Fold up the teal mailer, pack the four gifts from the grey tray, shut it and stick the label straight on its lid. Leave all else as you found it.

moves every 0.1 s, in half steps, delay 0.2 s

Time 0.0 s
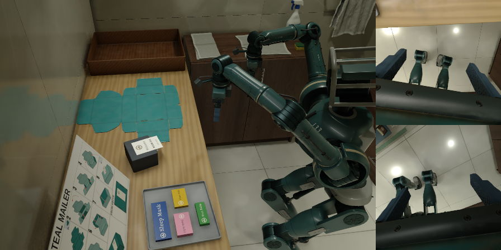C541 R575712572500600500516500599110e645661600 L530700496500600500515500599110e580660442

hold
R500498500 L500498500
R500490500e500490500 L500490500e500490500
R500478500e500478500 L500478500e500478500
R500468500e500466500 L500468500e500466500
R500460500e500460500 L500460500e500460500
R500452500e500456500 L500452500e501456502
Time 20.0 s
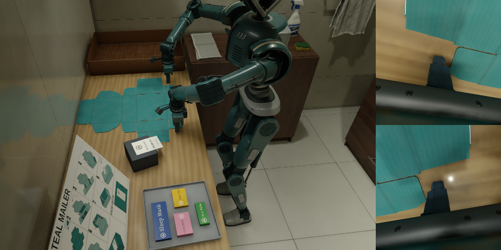C541 R473752628500600500486500599000e511665684 L489750521500600500486500599000e518654466

R504500480 L497504518
R504500480 L498502516
R503500482 L498500516
R500500489
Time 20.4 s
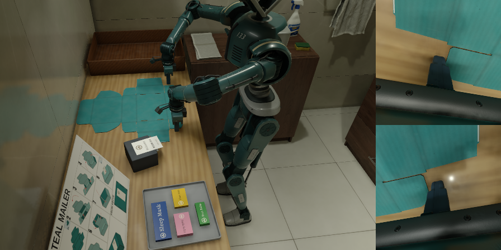C541 R474752625500600500486500599000e510666683 L488751524500600500486500599000e516655468

hold
hold
R499494491 L499494508
R500486489 L498486510
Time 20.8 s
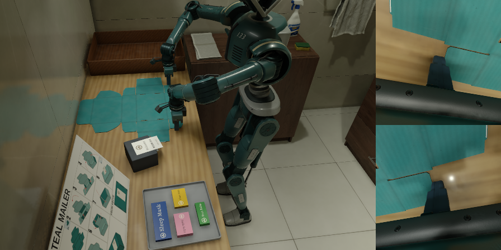C541 R474752623500600501486499599000e509666682 L488751525500600499486501599000e515655470

R501476486 L497476512
R502468484 L499470514
R503464482 L499466519
R504466480 L498466521
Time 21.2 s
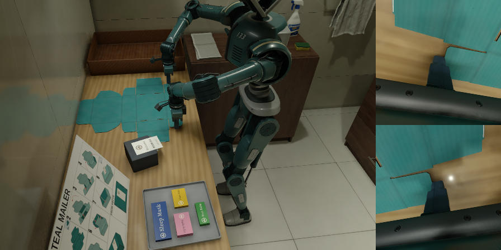C541 R474748623500600501487499599000e509664682 L488747526500600498486502599000e516653470

R505470476 L497470525
R504478478 L498478523
R503492488 L499492513
R501506503 L501506498
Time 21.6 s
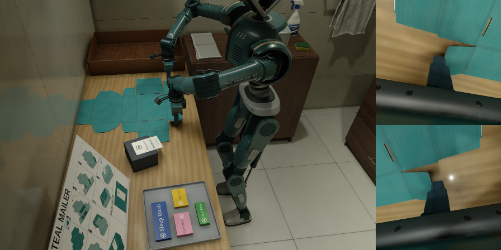C541 R475742620500600501487499599000e508663682 L488742528500600498486502599000e515650470

R497522518 L503522482
R495534528 L505534472
R497540525 L503542475
R499542513 L502544490e497516501
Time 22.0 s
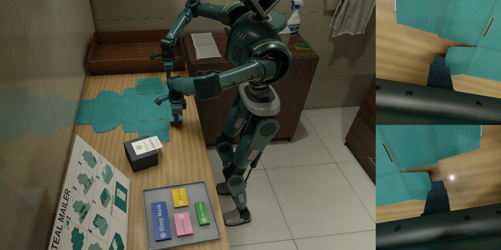C541 R474745623500600500486500599000e510663683 L488744526500600500486500599000e517652468

R500528496 L499528504
R501512487 L497510512
R501496486 L499496514
R503490488 L499490513
